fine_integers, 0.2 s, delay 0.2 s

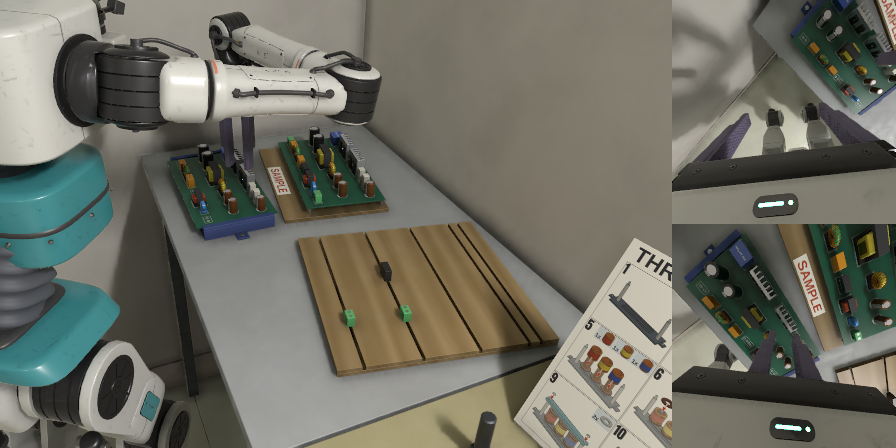R 409 -225 93, 1 0 -100, -8 -100 0, 30. L 346 22 176, 0 0 -100, 0 -100 0, 128. Base. Camera -607 -643 643, 82 17 -54, 23 -97 3
40946,-22491,9317,31387,-1306,136,3036,34553,2190,17644,-31382,55,0,12800,0,0,0

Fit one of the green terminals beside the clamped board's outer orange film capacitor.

33324,-31329,9286,29177,-11622,11,3035,34539,2193,17631,-31370,54,-16,12800,-1,3,0
